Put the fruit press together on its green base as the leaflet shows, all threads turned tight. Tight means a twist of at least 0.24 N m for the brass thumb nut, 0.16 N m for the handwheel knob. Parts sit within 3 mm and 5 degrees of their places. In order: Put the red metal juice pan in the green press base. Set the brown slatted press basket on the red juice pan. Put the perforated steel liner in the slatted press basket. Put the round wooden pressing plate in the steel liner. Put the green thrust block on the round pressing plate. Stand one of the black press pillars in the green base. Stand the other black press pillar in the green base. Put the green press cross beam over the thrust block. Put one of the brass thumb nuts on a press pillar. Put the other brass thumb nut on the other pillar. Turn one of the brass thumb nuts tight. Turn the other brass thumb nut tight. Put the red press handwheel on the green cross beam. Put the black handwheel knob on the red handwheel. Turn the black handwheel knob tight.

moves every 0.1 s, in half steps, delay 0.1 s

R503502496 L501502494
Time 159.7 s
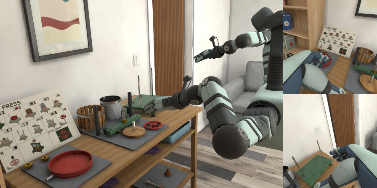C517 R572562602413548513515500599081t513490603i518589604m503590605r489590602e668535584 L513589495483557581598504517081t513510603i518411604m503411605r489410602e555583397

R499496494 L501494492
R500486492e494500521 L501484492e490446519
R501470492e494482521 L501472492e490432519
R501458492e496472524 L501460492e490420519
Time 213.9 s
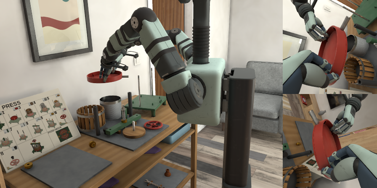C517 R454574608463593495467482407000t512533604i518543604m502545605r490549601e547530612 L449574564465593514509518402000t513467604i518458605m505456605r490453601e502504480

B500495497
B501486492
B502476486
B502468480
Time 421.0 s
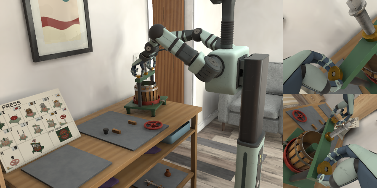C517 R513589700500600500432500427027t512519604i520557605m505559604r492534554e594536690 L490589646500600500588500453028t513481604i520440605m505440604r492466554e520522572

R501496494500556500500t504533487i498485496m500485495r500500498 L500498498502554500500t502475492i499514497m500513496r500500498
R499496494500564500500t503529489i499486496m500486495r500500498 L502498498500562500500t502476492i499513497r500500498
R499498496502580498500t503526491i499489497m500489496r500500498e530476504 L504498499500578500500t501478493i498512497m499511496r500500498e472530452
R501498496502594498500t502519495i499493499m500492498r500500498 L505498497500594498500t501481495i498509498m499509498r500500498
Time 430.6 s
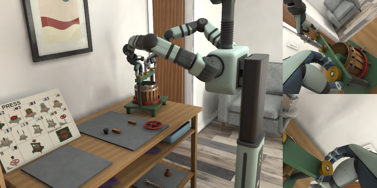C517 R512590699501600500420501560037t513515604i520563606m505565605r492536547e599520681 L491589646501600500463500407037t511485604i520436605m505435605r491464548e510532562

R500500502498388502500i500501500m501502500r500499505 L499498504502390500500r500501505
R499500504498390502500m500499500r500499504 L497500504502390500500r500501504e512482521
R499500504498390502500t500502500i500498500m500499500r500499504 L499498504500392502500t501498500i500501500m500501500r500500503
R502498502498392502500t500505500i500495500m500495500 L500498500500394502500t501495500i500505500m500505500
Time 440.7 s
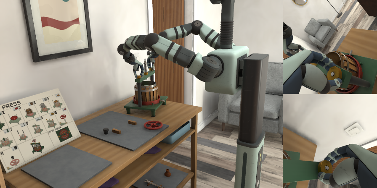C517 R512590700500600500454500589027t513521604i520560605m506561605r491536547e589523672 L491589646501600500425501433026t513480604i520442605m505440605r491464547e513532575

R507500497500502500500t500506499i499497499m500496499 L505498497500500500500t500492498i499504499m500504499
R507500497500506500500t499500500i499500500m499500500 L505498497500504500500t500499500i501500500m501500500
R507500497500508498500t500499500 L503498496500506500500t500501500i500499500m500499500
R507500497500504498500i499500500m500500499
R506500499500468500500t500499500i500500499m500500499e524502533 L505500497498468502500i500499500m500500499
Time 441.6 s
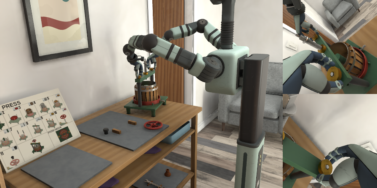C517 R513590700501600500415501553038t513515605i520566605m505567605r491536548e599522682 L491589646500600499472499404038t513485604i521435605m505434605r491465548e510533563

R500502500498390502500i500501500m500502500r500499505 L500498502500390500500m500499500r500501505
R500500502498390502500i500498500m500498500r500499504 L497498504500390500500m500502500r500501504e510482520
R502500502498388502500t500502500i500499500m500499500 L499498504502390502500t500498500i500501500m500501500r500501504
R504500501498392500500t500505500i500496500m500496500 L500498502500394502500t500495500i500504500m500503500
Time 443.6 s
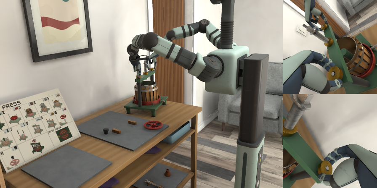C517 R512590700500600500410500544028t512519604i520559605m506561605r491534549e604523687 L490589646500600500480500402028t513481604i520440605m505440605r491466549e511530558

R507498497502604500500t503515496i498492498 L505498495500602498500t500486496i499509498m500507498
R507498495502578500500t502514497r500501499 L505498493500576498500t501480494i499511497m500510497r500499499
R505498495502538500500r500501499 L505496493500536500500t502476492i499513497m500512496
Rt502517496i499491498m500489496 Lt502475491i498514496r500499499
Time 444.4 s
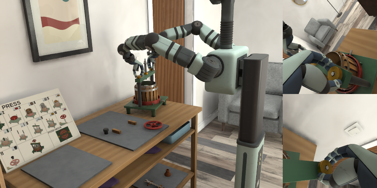C517 R512590700500600500454500589028t513520604i520560605m504560605r491536547e589524673 L490589646500600500426500433028t511480604i520440605m505440605r491464547e514532574

R505498495500508500500m500501500 L505498495500506500500i500499500m500499500
R505498495500506500500t500499500i500500499 L505498495500506500500t500501500
R505500497498476500500t500499500 L507500495498474500500i500499500m500500499
R504500499498430500500t500498500i500501500m500500499 L507500497498428500500t500501500i500499500m500499500
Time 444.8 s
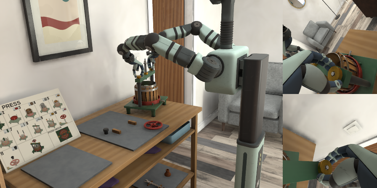C517 R512590700500600500456500590032t513518604i520562605m504563605r491536547e588524672 L490589646500600500424500435032t512482604i520438605m505437605r491464547e514532575

R505498497498400500500t500494500i500505501m500504500r500500501 L506498499500398500500t501506500i500495500m500495500r500501501e478504414
R505498495498390502500t500494500i500506501m501505500r500499504 L506496501500388500500t501507500m500494500r500501504
R502498498498390502500i500504500m501505500r500499504 L504498501500390502500t501505500m500496500r500502505
R502500502498388502500t499498500i500501500r500499504 L499498504500390502500m500499500r500502505
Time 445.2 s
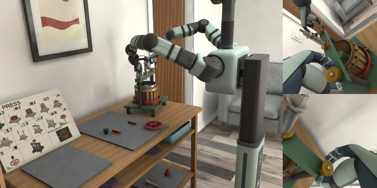C517 R513590699501600500407501538042t513513604i520567605m505567605r491535549e601522685 L491589646501600499488500401042t512488604i520434605m505433605r492465549e510532559

R502500502498390502500i500499500m501500500r500499504 L499498504502392500500i500499500r500501505e510484512
R502500502498390502500t500501500m500500501r500499505 L499500504502390500500t500499500i500500501r500500504
R500500500498392502500t500505500i500496500m500496500 L500498502500394502500t500495500i500504500m500503500
R502500500500396502500i500495500m500493500 L498498500500398502500i500505500m500504500
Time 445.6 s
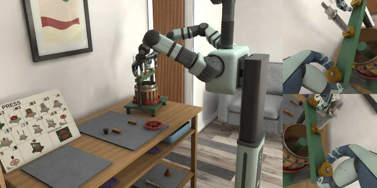C517 R512590700501600500409501458043t513512604i520567605m506569606r491534555e604529692 L491590647501600500564500423043t512488604i520433606m505432605r492466555e513528560

R504498499500420502500t500505500i500495500m500494500 L500498500500418502500t500495500i500506499m500504500
R505498497500460500500t500499500i500495500m500495500 Lt500496500i500505500m500504500
R503498494500492500500t500502500i500499500m500499500 L503498496500492500500t500501500m500504500
R501498492500506500500t501515497i499493499m500493498r500500498 L501498494500506500500m500504500
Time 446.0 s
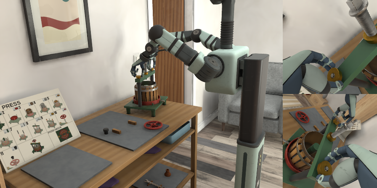C517 R513590701500600501438500422033t513515604i520561605m506561605r491534556e593538689 L490590647500600500592500460032t512484604i520440605m505438605r492466555e519523574

R501498492500520498500t502529491i499486496m499487495 L501498494500518500500t500497500m500500501e487512485
R503498496500538498500t504539483i498481494m499482492r500500497 L503500496500536500500t502482496i499508498m500506498r500500499
R501498496500550500500t504532488i499487496m499486495 L503500496502550500500t503469490i498515495m500513495r500500497
R501498494500556500500t503528491i499488497r500500498 L501498494502554500500t502473491i498513496m500512495
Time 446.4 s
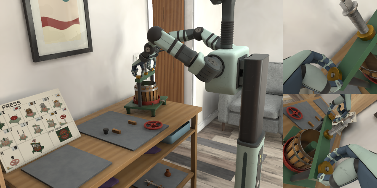C517 R513590700500600500424501435025t513520604i520557605m505559604r491534553e596535690 L491590647500600500582500443027t513481604i520443605m505440605r492466555e517524570

R501498494500566500500t502524493i499490498m500489497r500500498e533478510 L501498496500564500500t502473490i498515495m500514495
R501498496502584500500t502519495i499493499m500491498r500500498 L501498496498582498500t501473491i498515496r500500498
R503498496502598498500t502513497i499496499m500494498r500500498 L501498494500598498500t501476492i499513496m499512496r500500498
R503500496502602498500t503509498i499497499m500495498r500501498 L501498494502604500500t500480494i499510497m499509497r500500498
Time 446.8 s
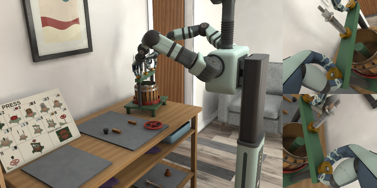C517 R513590700500600500401500485026t511520604i520557605m505560605r491534551e605528692 L491590647501600499541499409026t514480604i520443605m505441605r492466552e512528559

R503500496502602498500t503506499i499498499m500496499r500501498 L501498494500602500500t499486496i499507498m500506498r500500498
R504500499502604500500t503504499i499499499m500496499r500501498e452488454 L501500494500602500500t499490498i499505499m500504499r500500498
R506500499502604500500t503505499i499497499m500494498 L501500494500604498500t498494499i499504500m500503500r500499498
R506500499500604498500t502509498i499494498m500491497 L501498494500604498500t498495499r500499498
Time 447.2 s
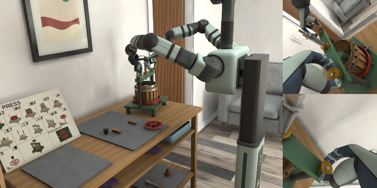C517 R512590700500600500418500557028t513520604i520560605m505561605r491535548e601523686 L491589646500600500466500406027t513480604i521442605m505439605r492466549e511531560

R507500497500584498500t501515496i499490497m500488496 L501498496500584500500i499505499m500505499
R507500495502546500500t501521494i498487497m499486496 L503498496500546500500r500499499
Rt501521493i498487497m499486495r500501499
Lt498493498i499506498
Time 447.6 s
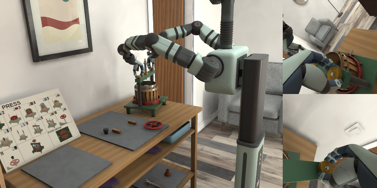C517 R512591700499600500454500589026t514521604i520559605m505561605r491535548e589524674 L491589646501600500426501433028t513481604i520441606m505439605r491465548e513532574

Rt500519494i498488497m500486495 Lt498492498i499506498m500506498
R507498497498502498500t500510498i499493499m500492498 L503498496500500502500t499496499i499503499m500503499
R509498498498506498500t500501500i500499500m500499500 L503498496500504502500t501500500i500500501m500501500
R509500498500508498500t500499500i500501500m499500500r500499501 L503498496498506500500t500501500i500499500m500499500
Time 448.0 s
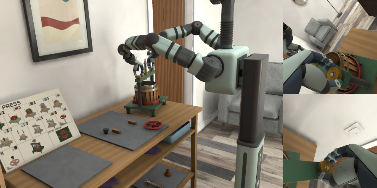C517 R512590700500600500455500589027t514521604i520560605m505561605r491536547e589524673 L491589646500600500425500434028t513481604i520441605m505439605r491464547e513532574

R507500497500508498500m500500499 L504498499498506500500t500501500
R507500497498490500500t500499500i499500500m500500499 L504500499500488500500t500501500i500499500m500499500
R507500497498452500500t500499500 L504500499500452500500t500502500i500499500m500499500
R507500497498422500500t500496500i500503500m500503500 L506498499500424500500t500505500i500495500m500495500e478506433
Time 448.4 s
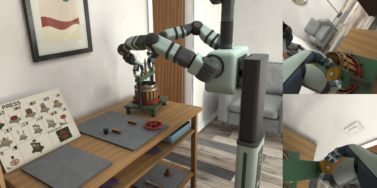C517 R512590700500600500451500587030t515520604i520562606m505563605r491535548e588524673 L491589646501600500429500430031t513482604i520439606m505437606r491464547e513532574

R505498497498412500500t499493500i500506499m500506500r500499503 L506496501500412502500t500506500i500492499m500494499r500501504
R502500498498412500500t498493500i500506499m500506500r500499505 L504498501500412502500i500494500m500496500r500502505
R500500498498414502500r500499505 L502498502502414500500m500499500r500502505
R500500500498414502500t499505500i500496500m500496500r500499505 L500498502502414500500t499495500i500505500m500504500r500501505
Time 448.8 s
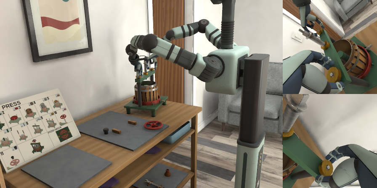C517 R513590699501600500408501540043t513513604i520568605m505569605r491534552e602523685 L491589646500600500485500401043t513487604i520432605m505432605r492466551e510533559

R502500502500414502500i500491500m500491500 L500498502500412500500t499491500i499509500m500508500
R504498503500428502500t500510500i500488500m500488500 L502498502500428500500t500490500i499512500m501510500
Rt499500500i500491500m500490500 Lt500497500i500505500m501505500
R502498498500496500500t499508499i499500500m500498499r500501499e493512505 L502500498500496500500t501496499i500502499m500502499
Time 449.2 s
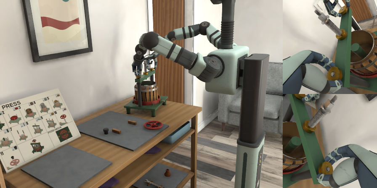C517 R513590700500600500401500485030t514518605i520559605m505562606r491533555e606527692 L491589647501600500539500408030t511482604i520440606m505438606r492467555e511530557

R502500498500508498500t501523493i499494498m500492496r500500498 L501500496500506500500t504479494i499508497m499509496r500499498
R504498499500510500500t503537484i498487495m500486493r500500497 L503498496500508500500t505466487i498516495m499516494r500500497
R502498498500510500500t504537483i498485495m500484493 L502498498500510502500t505463483i498519494m499519492
R500498498500518500500t504537482i498483494m499480492r500500498 L502498498500518500500t505463483i497521493m500520492r500500498e492514499
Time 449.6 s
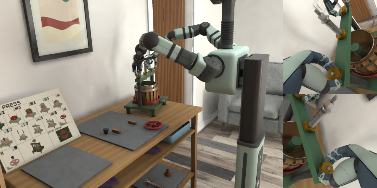C517 R513590700500600500401500490026t514521604i520558604m505562605r491534553e606527692 L491590646500600500536500407027t512479604i520440605m505439605r492466553e511530557

R500496500500536500500t503536483i498483495r500500498 L504498499500534500500r500500498
R502496502502548500500i498483495m499478492r500500498 L504498499500548500500r500500498
R503496505502554500500t499533484i498485496r500500498 L504498499500552500500t505467485i498519494m499518493r500500498
R505496505502554500500 L504498499500552500500t505464483i498521493m499519492r500500498
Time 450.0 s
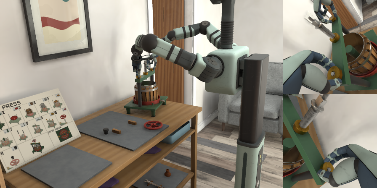C517 R512590699501600500401501515021t517525603i520555604m504561605r491534551e606526691 L491590646500600500509500400027t513479604i519440605m506439605r492466551e510532556

R505498505502556500500t498530486i498488496m501480492r500501498 L505498497500554500500r500499498
R507498505502556500500t497527488i499489496m501483493 L505498497500552500500t503465484i498521494r500499498
R509498506502554500500t496524491i499491497m500485495r500501498 L507498497500552500500m499519493
R509498506500554498500t496521492i499493497m499486495 L507498497500552500500
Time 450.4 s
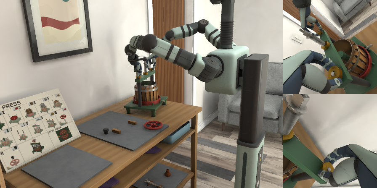C517 R512590699500600500414500552021t515524604i520555605m506562605r491535549e602523686 L491589646500600500471500404027t514479604i521440605m506439605r492465548e510533559

R509498506500556498500t497520493i498494498m499484495r500501499 L505498497500552500500t503466485i497519494m499518493r500499499
R511498506502556498500t498519493 L505498497498552500500t501472489i497516495m501516494
R513498507502556498500t499521492i498493498m499482494r500501499 L505498497498552502500t501471488m501517494r500499499
R515498505502546500500t500524491i498491498m499481493 L507498497500542502500t500472488
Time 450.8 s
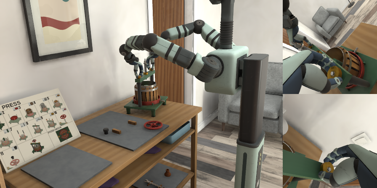C517 R511591699500600499440501580023t513524604i520555604m505563606r491536547e593523678 L490589646501600500436501423026t515478604i521441606m504439605r491464547e512532569

R515498505502526500500t500526489i498490497m499480492 L507498495500522500500t499472489
Rt501528489i498488497m499478492
R518498503t501527489 Lt497473489m501515494
hold
R517498505500504498500t501525490i498490496m499481493 Lt496474489
